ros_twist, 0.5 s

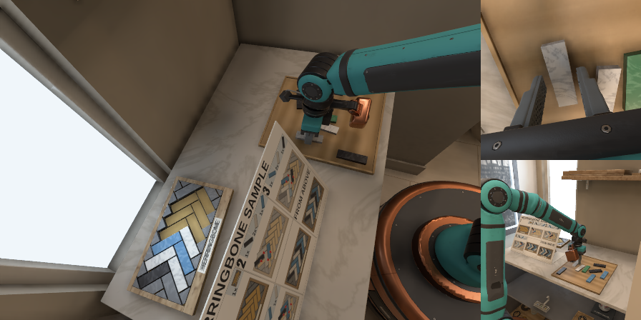R 584 -222 29, 0 0 -100, -10 -99 0, 37. Base. Camera 623 198 649, 22 -43 -88, -97 -21 -14

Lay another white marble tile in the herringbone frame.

twist: {linear: {x: 0.000, y: 0.001, z: 0.000}, angular: {x: 0.00, y: -0.01, z: 0.00}}
gripper: {position: 0.000}
cmd_vel: {linear: {x: 0.000, y: 0.000}, angular: {z: 0.000}}
